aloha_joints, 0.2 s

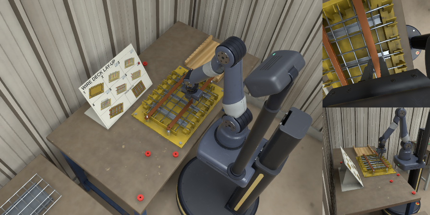R joints 8 24 121 -17 35 96, 349 -77 937, 0 -17 -98, -100 -1 0, 20. Torso joints 551. Base. Camera -95 801 2220, 35 -46 -81, -80 -61 0
[0.133, 0.427, 2.105, -0.305, 0.607, 1.683, 0.18, 0.551, 0.000, 0.000, 0.000]

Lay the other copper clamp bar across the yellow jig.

[0.126, 0.442, 2.106, -0.315, 0.592, 1.700, 0.00, 0.551, 0.000, 0.000, 0.000]
